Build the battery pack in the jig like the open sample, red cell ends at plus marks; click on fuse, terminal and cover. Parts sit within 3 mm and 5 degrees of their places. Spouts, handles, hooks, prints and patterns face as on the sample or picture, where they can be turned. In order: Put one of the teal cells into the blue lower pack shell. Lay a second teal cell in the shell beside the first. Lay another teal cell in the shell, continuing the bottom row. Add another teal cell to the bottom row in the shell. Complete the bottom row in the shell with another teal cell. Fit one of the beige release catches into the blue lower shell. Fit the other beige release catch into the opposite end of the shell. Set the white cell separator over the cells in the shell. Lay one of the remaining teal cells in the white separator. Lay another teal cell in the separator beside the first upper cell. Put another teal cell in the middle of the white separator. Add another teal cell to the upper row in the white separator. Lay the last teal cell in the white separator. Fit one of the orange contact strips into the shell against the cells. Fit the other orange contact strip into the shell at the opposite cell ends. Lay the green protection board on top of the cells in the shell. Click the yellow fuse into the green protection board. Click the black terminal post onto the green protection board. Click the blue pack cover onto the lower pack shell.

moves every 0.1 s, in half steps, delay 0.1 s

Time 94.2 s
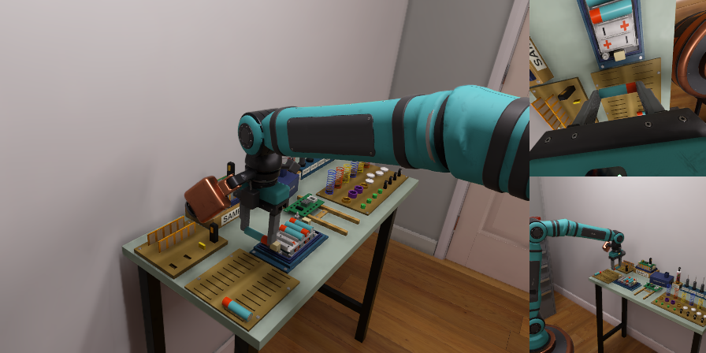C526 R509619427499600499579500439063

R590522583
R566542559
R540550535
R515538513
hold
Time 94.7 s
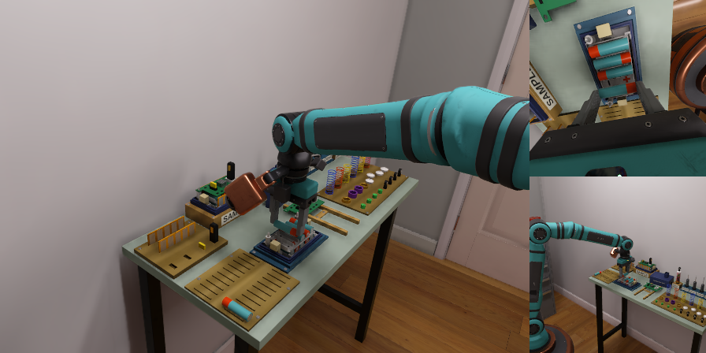C526 R522627439500600500579500439063

hold
hold
R500498498
hold
hold
R500498496
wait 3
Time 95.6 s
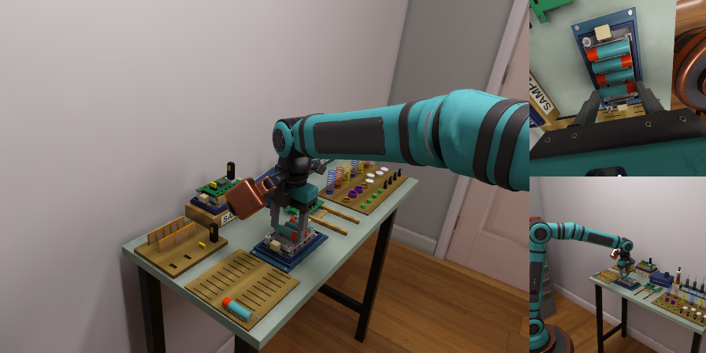C526 R522627439500600500579500439063

R500502498506500506500
R500506500511500513500
R500508498513500515500
R502508498509500511500
R500508496
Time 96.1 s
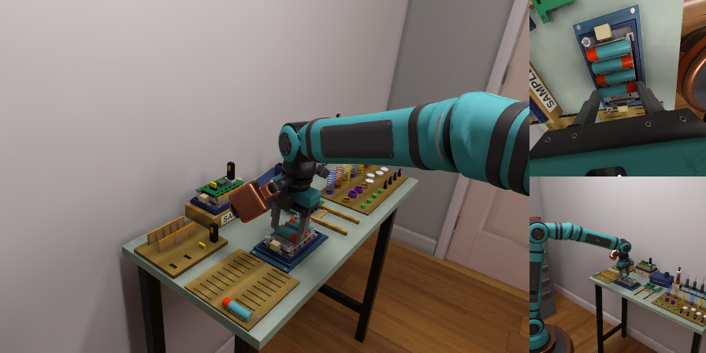C526 R522629439493600506579509439063

R502506496498500498500
R502504496493500491500
R500504498489500485500
R498504500491500487500
hold
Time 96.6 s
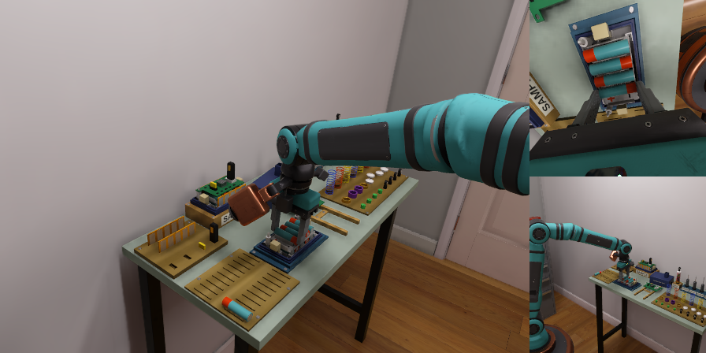C526 R522631439499600501579501439063

hold
R502498496500500500500
hold
hold
R500498498500500500511
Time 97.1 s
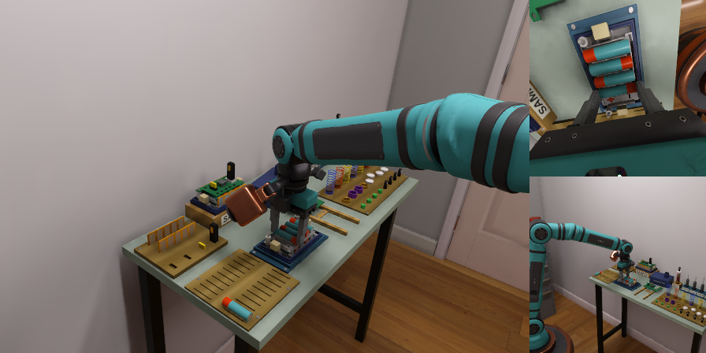C526 R522631439500600500579500439063

hold
hold
R500486498
R500466498
R491446479
